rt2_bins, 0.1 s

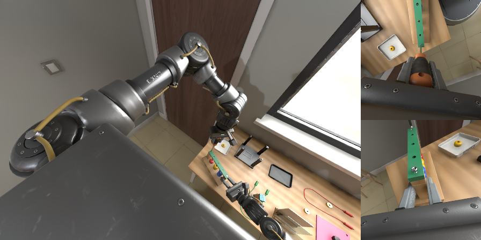R 414 -72 73, 43 77 -47, 87 -49 0, 24. L 494 73 270, 1 -1 -100, -68 74 -1, 32. Base. Camera 111 44 873, 50 36 -78, 59 -81 0

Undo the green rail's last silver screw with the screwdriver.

0 128 128 128 128 128 128 214 128 128 126 128 128 128 255 128 128 128
